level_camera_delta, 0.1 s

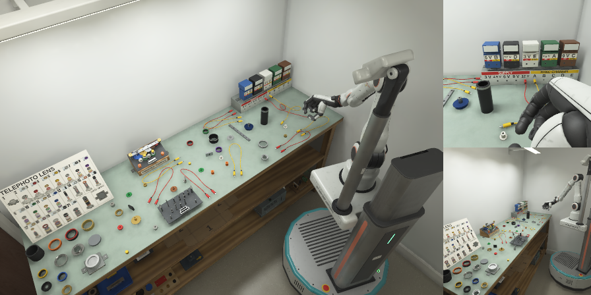R 424 1143 1330, -58 80 -13, -32 -7 94, 7, tips 24 46 154, 25 87 157, 9 62 105, -14 57 94, -30 55 84. Base. Camera 2110, -5 72 69, 100 7 0

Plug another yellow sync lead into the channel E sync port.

R501500499500500500501t500500500i500500500m500500500r500500500l500500500 B491480500
